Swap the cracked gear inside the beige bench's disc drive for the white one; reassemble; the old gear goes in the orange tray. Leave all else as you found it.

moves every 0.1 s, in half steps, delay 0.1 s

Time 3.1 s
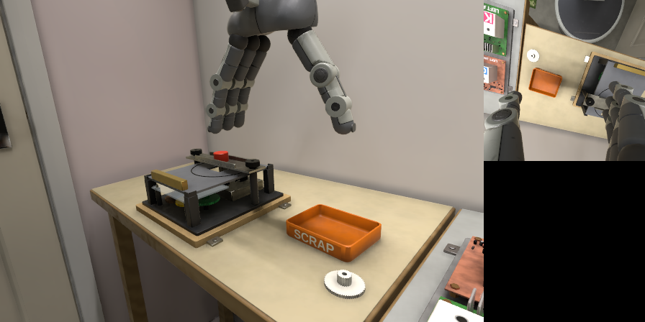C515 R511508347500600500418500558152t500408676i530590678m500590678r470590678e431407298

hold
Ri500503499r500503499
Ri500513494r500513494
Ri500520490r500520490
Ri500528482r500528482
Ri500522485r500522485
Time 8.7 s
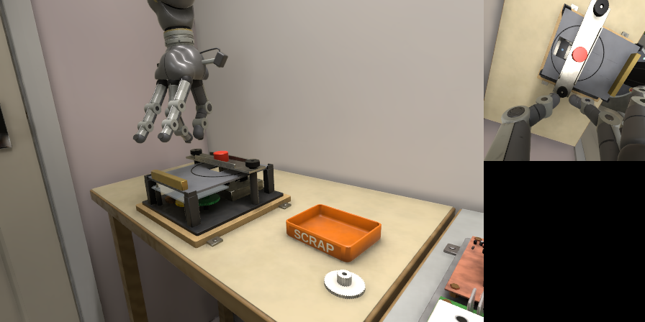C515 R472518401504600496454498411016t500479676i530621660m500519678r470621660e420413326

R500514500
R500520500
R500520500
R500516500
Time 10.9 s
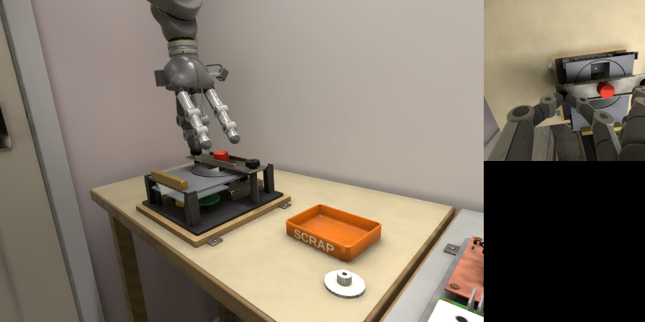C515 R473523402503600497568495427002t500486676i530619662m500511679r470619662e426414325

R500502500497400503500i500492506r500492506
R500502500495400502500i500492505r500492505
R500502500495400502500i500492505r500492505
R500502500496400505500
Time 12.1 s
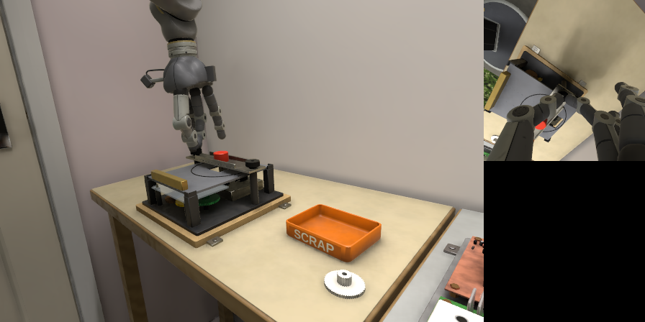C515 R472523403503600497506502600002t500486676i530599675m500512678r470599675e436414321

R497502497495400502500
R499502497496400505500
R499502497496400505500
R500502496497400503500
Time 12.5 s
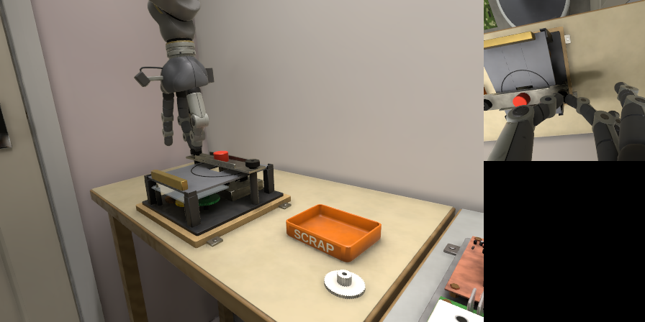C515 R471523403503600497434504575002t500486676i530599675m500511678r470599675e439415319

R500502496497400503500
R500502496495400502500
R500502496495400502500
R501502496497400503500
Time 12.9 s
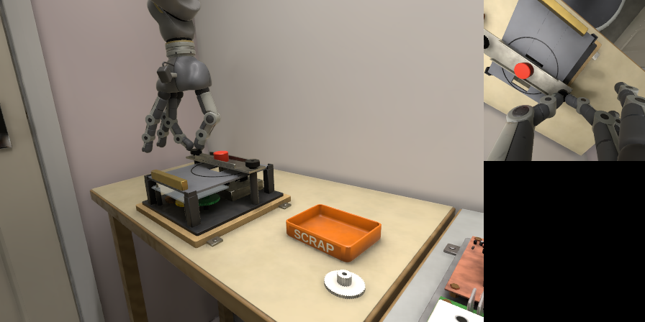C515 R471523402503600497400503508002t500486676i530599675m500511678r470599675e442415318

R501502496497418503500
R501500498499460502500
R501500498500490500500
hold
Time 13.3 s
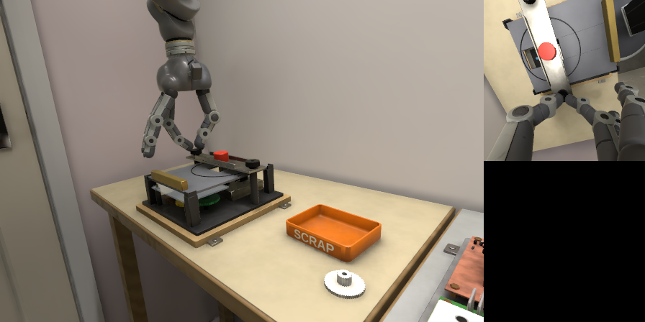C515 R471523402503600497408502461002t500486676i530599675m500511678r470599675e443415316

hold
R500500500500506500500t500505498i500501499m500492497r500501499
R500500500500512500500t500501499i500510494m500497498r500510494
R500500500500526500500t500497500i500518489m500503500r500518489
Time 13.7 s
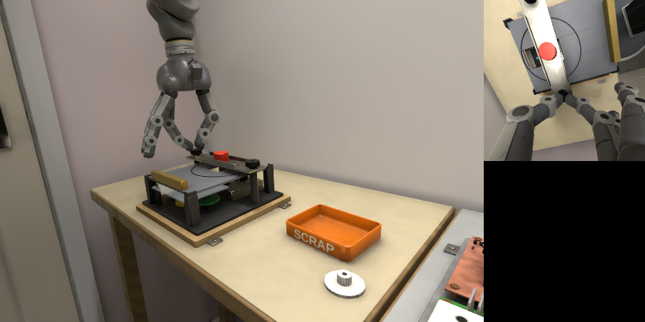C515 R471523402503600497407502464002t500486676i530599674m500511678r470599674e443415317

R500500500500546500500t500496500i500520487m500505500r500520487
R501500503501570498500t500495500i500518487m500506500r500517487
R500500504503590497500t500497500m500504500r500511491
R501500503503600497500
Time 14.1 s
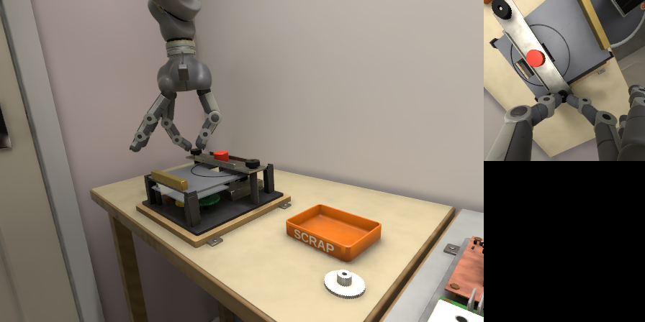C515 R471523402503600497400503506010t500482676i530621660m500516678r470620660e441415318

R500500500503600497500
R501500503503600497500
R501500503501600496500
R502500501503600497500
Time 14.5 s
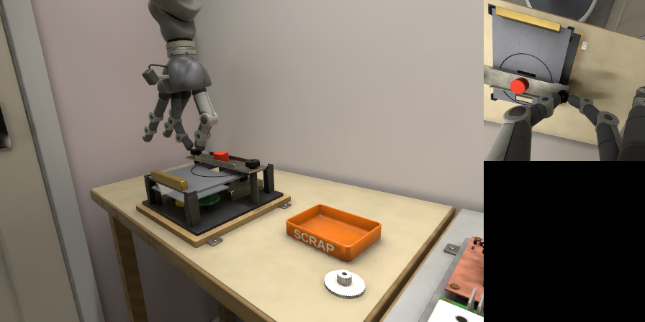C515 R471523403503600497433504575012t500481676i530625657m500517678r470625657e438415320

R502500501503600497500e492500504
R504498501503598497500
R504500501503600497500
R503500499503600497500
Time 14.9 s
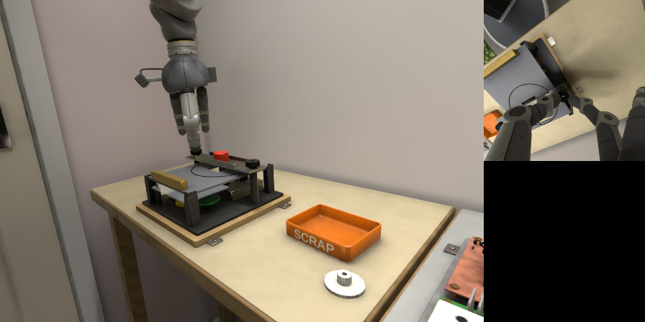C515 R472523403503600497504503600012t500481676i530625657m500517678r470625657e435415322

R503500499503600497500
R503500499503600497500
R501500498503600497500
R501500498503600497500
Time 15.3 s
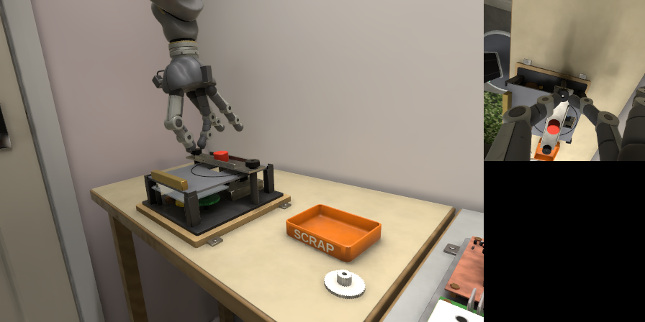C515 R473523403503600497574500568012t500481676i530625657m500517678r470625657e432414323

R501500496503598497500
R501500496503598497500
R501500496501600496500
R499500497501600496500
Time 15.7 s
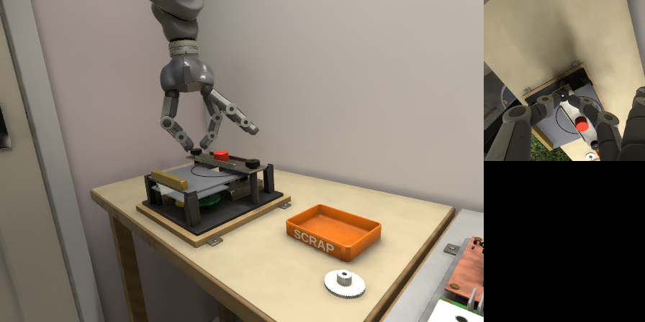C515 R473523402503600497600497497012t500481676i530625657m500517678r470625657e429414324

R498500499503600497500
R499500497503600497500
R499502497503600497500
R498502499503600497500
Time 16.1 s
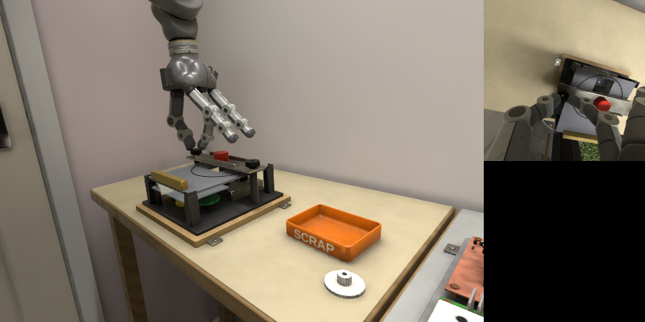C515 R473523402503600497569496428012t500481676i530625657m500517678r470625657e426414325

R496500499503600497500
R496500499501598496500
R498500499501598496500
R498500499503600497500
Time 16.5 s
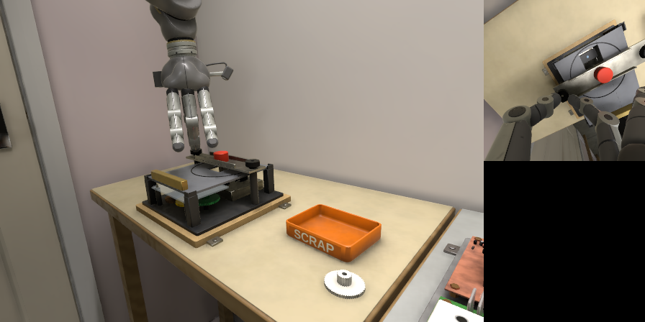C515 R472523401503600497499497400012t500481676i530625657m500517678r470625657e422414327

R498500499503580497500e495500502
R500500500501540498500
hold
hold
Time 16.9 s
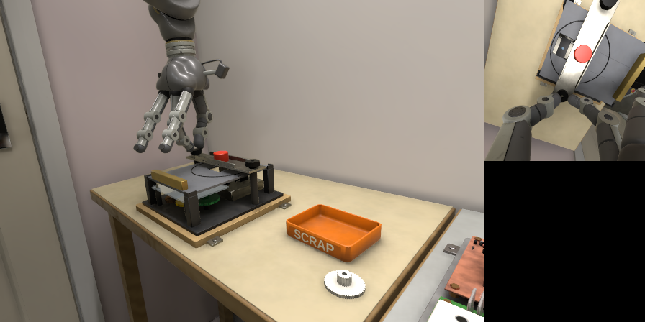C515 R472523401503600497453499412012t500481676i530625657m500517678r470625657e421414327

hold
R498500499500498500500t500504500m500496500
R498500499500492500500
R500500500499474502500t500504500m500496500
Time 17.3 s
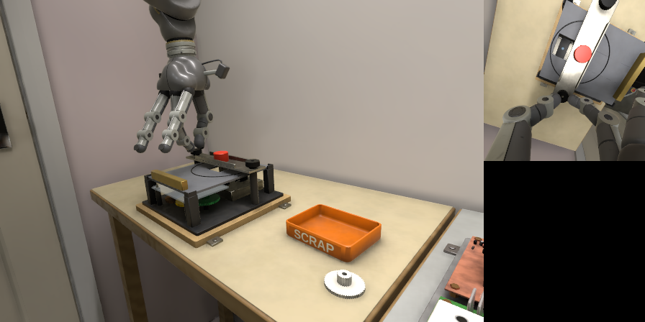C515 R472523401503600497455499411010t500482676i530625657m500515678r470625657e421414327

R502500501499452502500t500504500m500496500
R502500501497428503500t500504500m500496500
R503500499497410503500t500504500m500496500
R503502499497402503500t500501500m500499500
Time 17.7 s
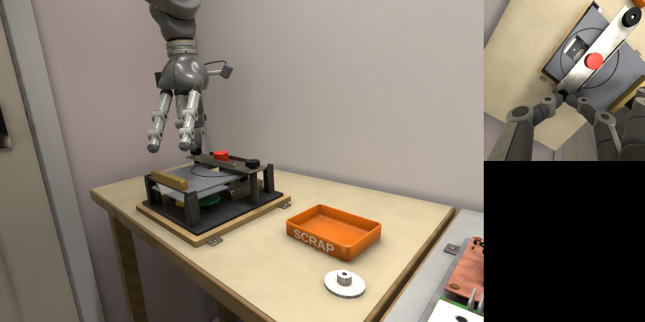C515 R472523402503600497497497400003t500486676i530625657m500512678r470625657e424414326

R503502499497400503500t500503499i500499501m500495498r500498502
R502502501497398503500t500505497i500495504m500492496r500493506
R502502501497398503500i500491508
R500502500497400503500r500492506
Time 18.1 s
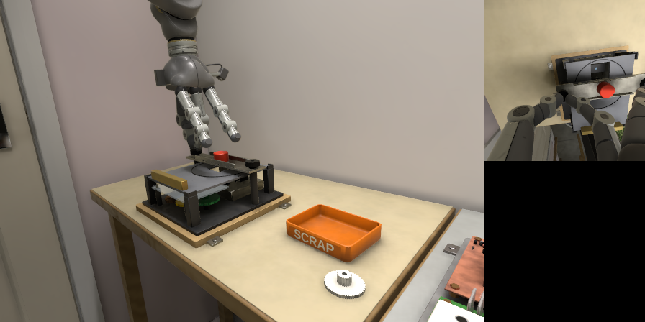C515 R473523402503600497568496427003t500486676i530622660m500512678r470621660e427414325

R500502500497400503500i500492506r500492506
R500502500497400503500i500492506r500492506
R500502500497400503500i500493505r500492505
R500502500497400503500i500493505r500492505
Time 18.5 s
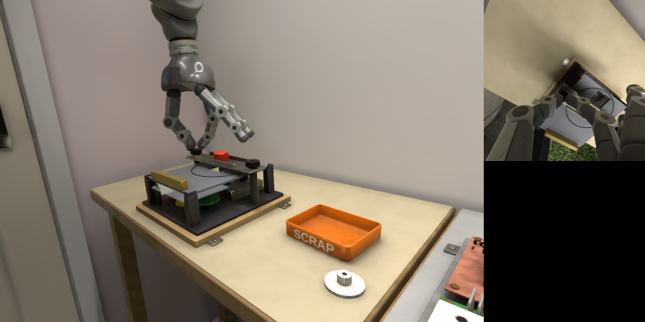C515 R473523402503600497600497496003t500485676i530612667m500512678r470612667e430414324

R500502500496400505500i500496502r500492505
R497502501496402505500i500498501r500492505
R497502501499400504500i500499500r500492504
R497500501499400504500i500496502
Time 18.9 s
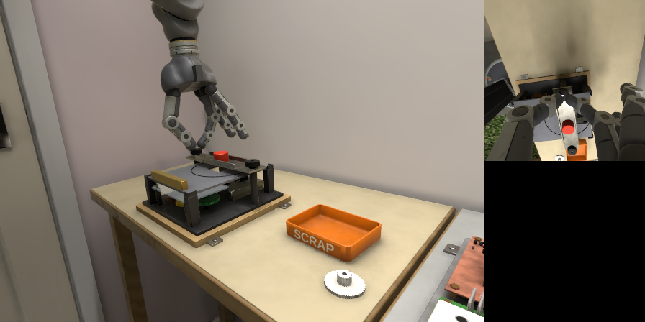C515 R473523403503600497574500567003t500486675i530607671m500512678r470603673e433414322

R496500500497400503500
R496500500497400503500i500495503r500498501
R496500500497400503500i500495502
R496502499497400503500
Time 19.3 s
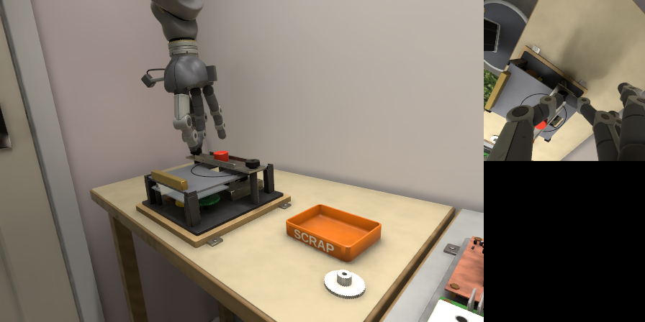C515 R472523403503600497506502600003t500486675i530602673m500512678r470598675e435415321

R496500499499400504500
R497500497497400503500i500498501e521502489
R497500497497400503500
R497500497497400503500
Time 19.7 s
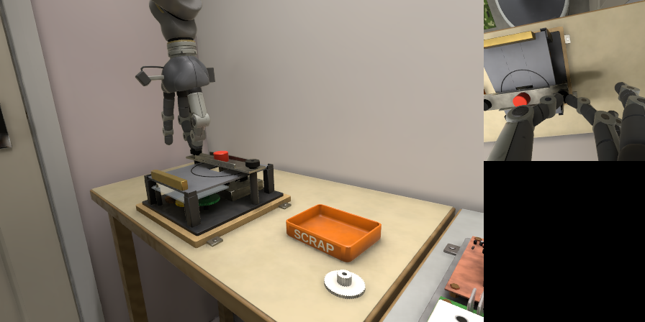C515 R471523403503600498434503575003t500486675i530598674m500512678r470597675e439415319

R497500497497400503500
R499500497497400503500
R501500498499400504500
R501500498499400502500
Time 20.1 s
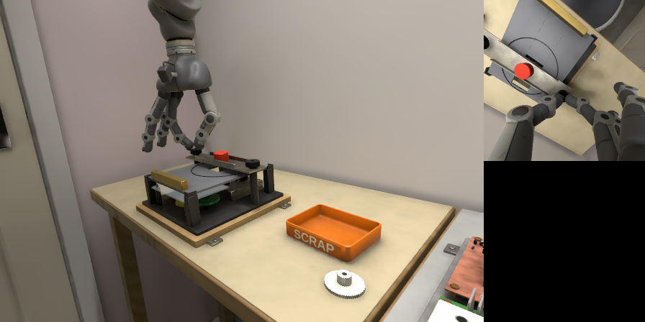C515 R471523402502600497400502508002t500486675i530597675m500511678r470597675e442415317

R501500498499420502500
R500500500497460501500
R500500500
R500500500500500500500
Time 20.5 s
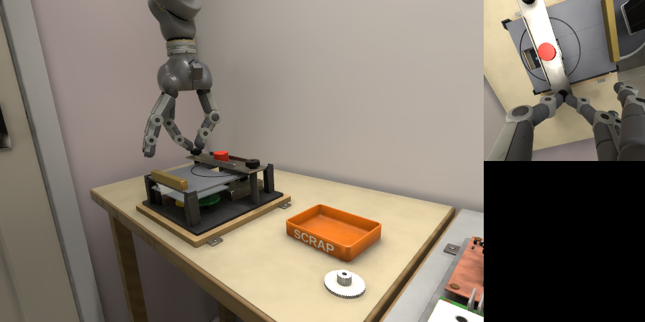C515 R471523402502600497408501462002t500486675i530597675m500511678r470597675e444416316

hold
Rt500504499i500502499m500493497r500502499
R500500500500506500500t500501499i500512494m500497498r500512493
R500500500500516500500t500497500i500520488m500503500r500517490
R500500500503534499500t500496500i500520487m500505500r500521486
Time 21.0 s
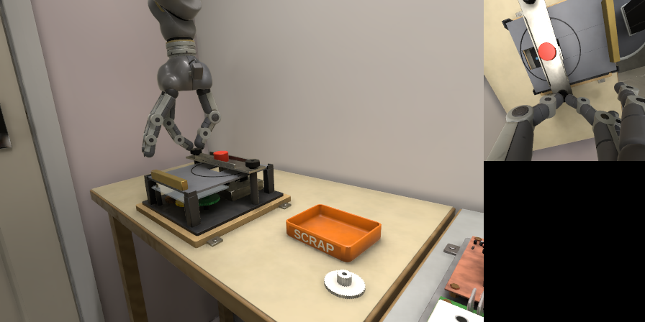C515 R471523402502600497406501465003t500486675i530604672m500512678r470603672e444416316

R499500502503556499500t500495501i500514489m500506501r500518487
R499500502501578498500t500497501i500510491m500504501r500511492
R501500503501594498500m500501500r500507495
R499500502503600499500
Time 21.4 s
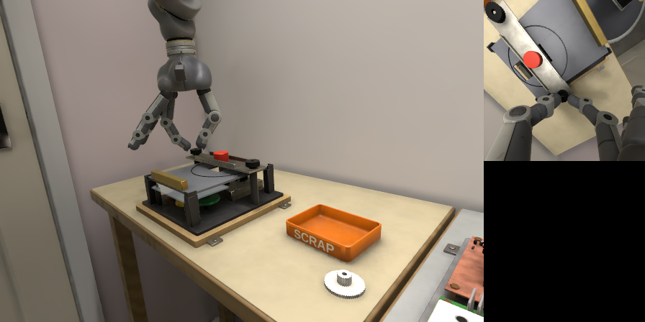C515 R471523402502600498401502513012t500482676i530622659m500517678r470624658e441415318

R499500502503600497500i500502499
R501500503501600496500
R504500501501600498500
R504500501503600499500
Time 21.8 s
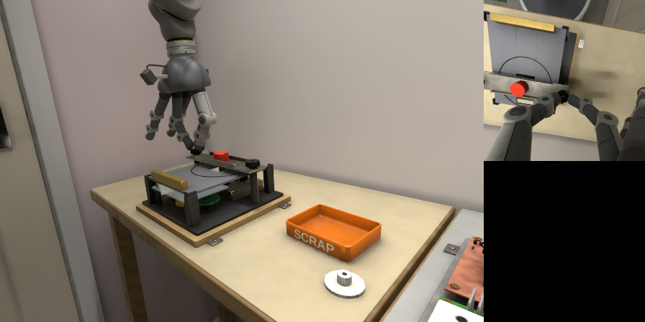C515 R471523403502600497439504579012t500481676i530625656m500516678r470623658e438415320

R502500501503600497500
R502500501503600497500
R503500499503600499500
R503498499503600499500
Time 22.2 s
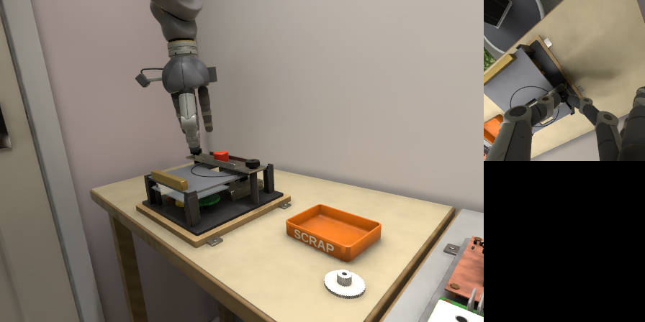C515 R472523403502600498512502599012t500481676i530625657m500516678r470623658e435414321

R503498499503600497500
R503500499503600497500
R501500498501598498500
R501500498501600498500
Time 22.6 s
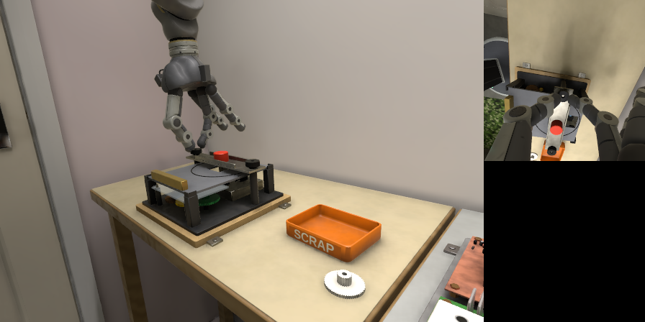C515 R473523403502600498578500562012t500481676i530625657m500516678r470623658e432414323

R501500498503600497500
R501500496503600497500
R500500496503600499500
R499502497503600499500
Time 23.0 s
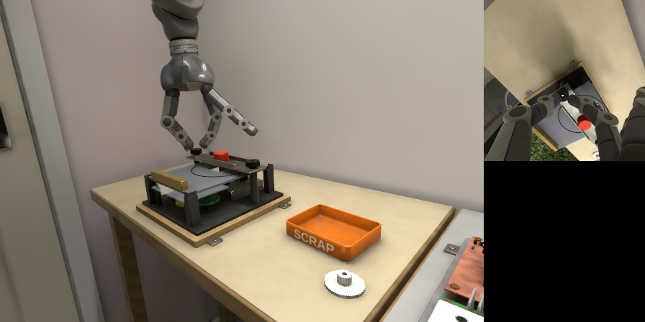C515 R473523402502600498599498489012t500481676i530625657m500516678r470623658e429414324

R499500497501600498500
R499500497501598498500
R498502499501598496500
R498500499501600496500e491498501
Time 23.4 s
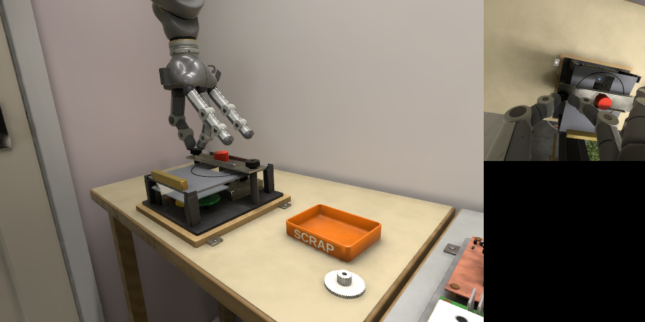C515 R472523402502600498564497423012t500481676i530625657m500516678r470623658e425414325

R498500499503600497500
R499502497503600499500
R496500499501600498500
R497500501501598496500
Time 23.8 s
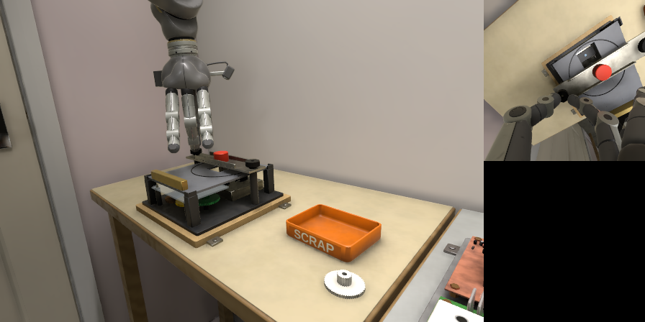C515 R472523401502600498491498400012t500481676i530625657m500516678r470623658e423414326

R499502502501566498500
R500500500500524500500t500500499
hold
hold
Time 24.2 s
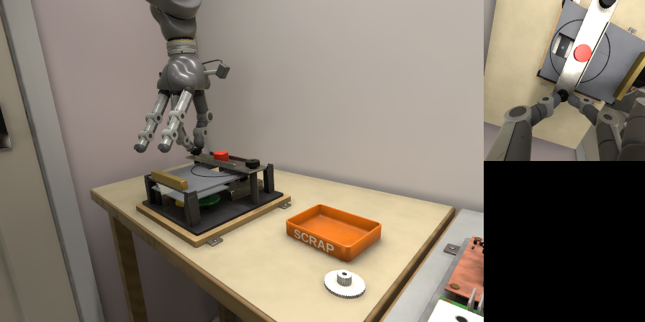C515 R472523402502600498453499412011t500481676i530625657m500516678r470623658e422414327

R498500499500496500500t500502500m500498500
R500500500500492500500t500504500m500495500
R501500498500476500500
R503500499500456500500t500504500m500495500
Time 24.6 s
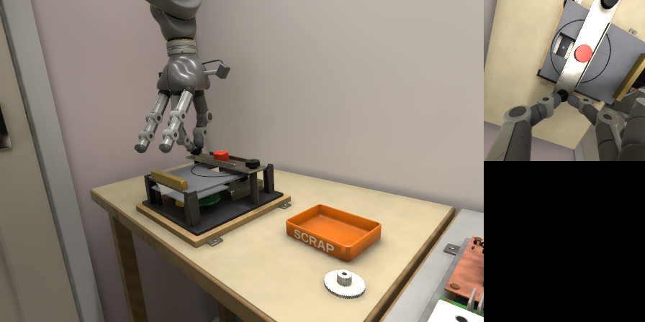C515 R472523401502600498458499409007t500483675i530625657m500514678r470623658e422414326

R503500499499430502500t500504500m500495500
R502500501497410503500m500495500
R502500501497402503500t500501500m500497499r500501499
R502502501499400502500t500503498i500497503m500493496r500498502
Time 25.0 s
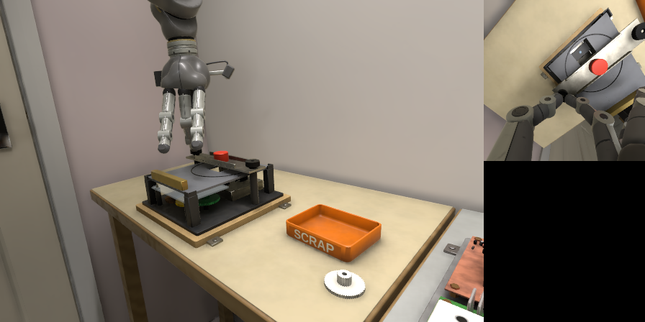C515 R472523401502600498515497401002t500485676i530625657m500511679r470623658e425414325

R502502501499398502500t500504498i500492507m500492496r500493505
R502502501497400501500i500491507r500491507
R501500503497400503500i500491507r500491507
R501500503499400504500i500492506r500496503
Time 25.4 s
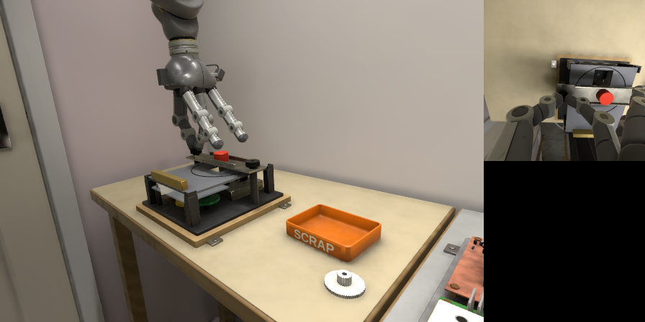C515 R473523402502600498580497440002t500485676i530617664m500511678r470613667e428414324

R499502502499400502500i500492505r500499500
R499500502499400502500i500492505
R499500502497400503500i500493504r500501499
R497502501497400501500i500493504
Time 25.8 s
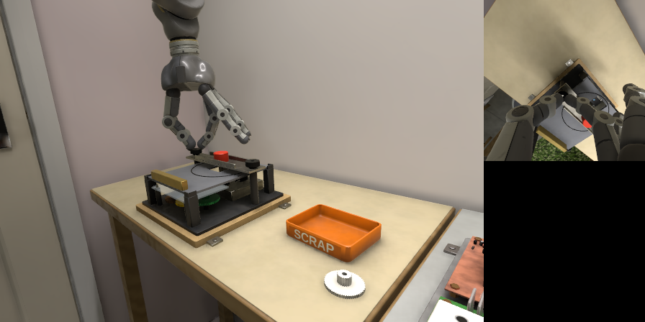C515 R473523402502600498599498514002t500485676i530607670m500511678r470605672e431414323

R497502501499400502500i500493504
R497500501499400504500
R497502501497400503500i500496502
R496502499497400501500i500497501
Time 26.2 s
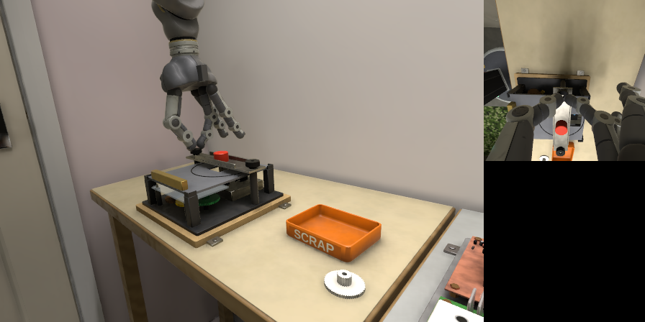C515 R473523403502600498561500579002t500486676i530601674m500511678r470605672e433414322

R496502499499400502500
R496502499497400503500i500498501
R496502499497400503500
R497502497497400503500e521504491
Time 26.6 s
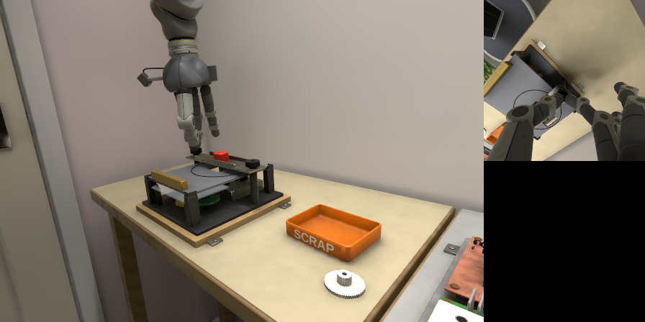C515 R472523403502600499488502599002t500486676i530598675m500511678r470605672e436414320

R497502497497400501500
R500502496497400501500
R500502496497400501500
R500502496497400503500
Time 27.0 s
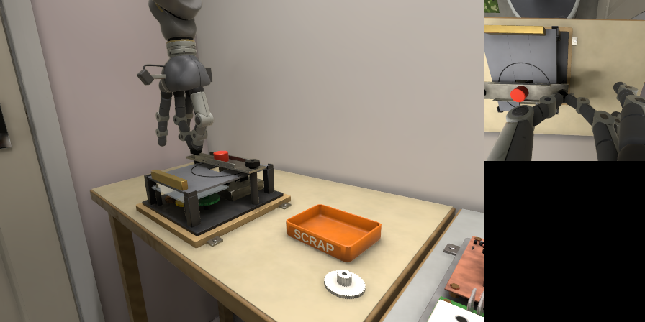C515 R471523403502600499422502562002t500485676i530597675m500511678r470605672e439415318

R500502496497400503500
R501502496499400502500
R501502496499400502500
R501500496497400501500
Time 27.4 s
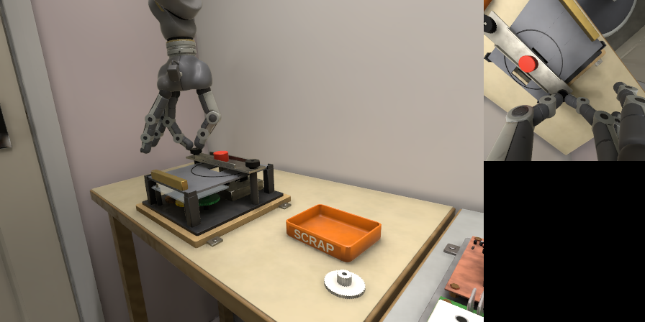C515 R471523402501600499401501489002t500485676i530597675m500511678r470605672e443415316

R501500496497400501500
R503502497499410502500
R503502499499448502500
R500500500500484500500
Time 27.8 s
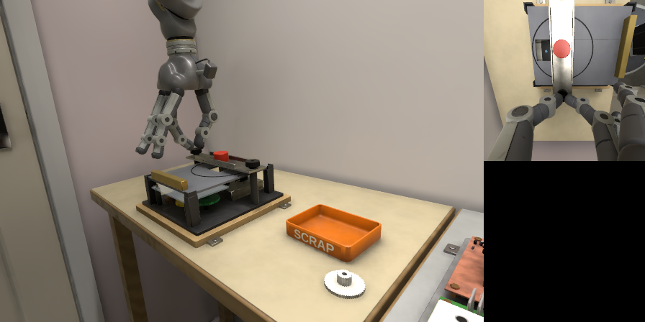C515 R471523401501600499430500428002t500485676i530597675m500511678r470605672e446416314

hold
hold
R500502500500506500500i500501499r500503498
R500502500500512500500t500502499i500508495m500496498r500508494
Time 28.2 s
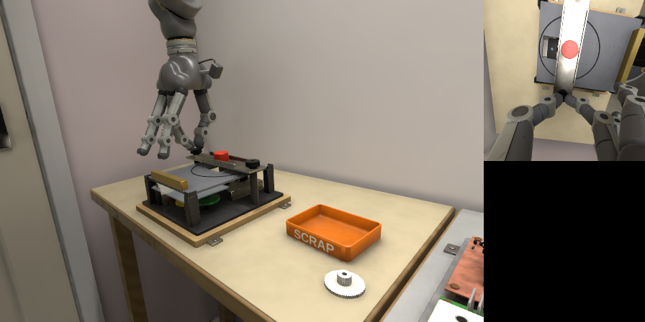C515 R471523401501600499432500427002t500485676i530597675m500511678r470605672e446416314

R500500500500524500500t500498500i500517490m500502499r500516488
R499500502500542500500t500496500i500520487m500506500r500515489
R499500502500568500500i500520486
R499500502501590498500t500496501i500512491r500508494
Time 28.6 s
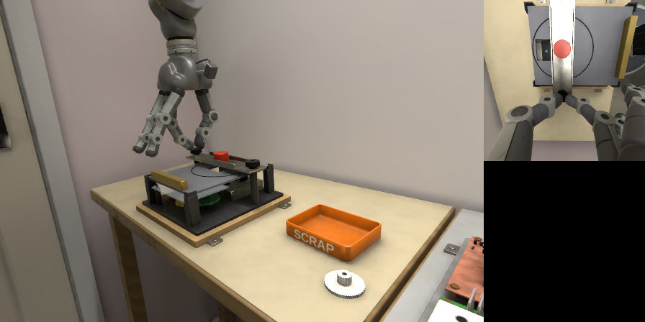C515 R471523402501600499416500446007t500484675i530614665m500513678r470615666e444416315

R501500503501600498500i500507494
R499500502501600498500t500498500i500503497r500505496
R501500503501600498500r500506495
R501500503503600499500t500500499
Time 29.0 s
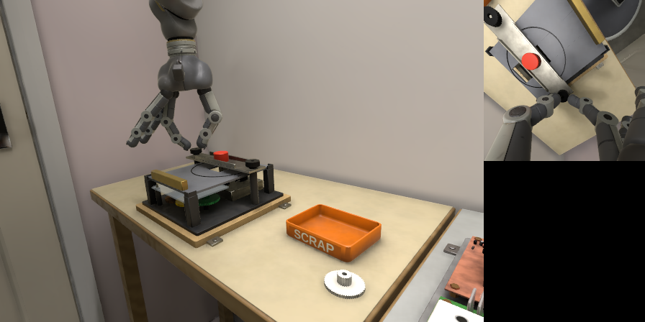C515 R471523402501600498402502519012t500481676i530623657m500516678r470621660e440415318

R501500503503600499500t500501500
R501500503501600498500
R501500503501600498500
R502500501503600499500
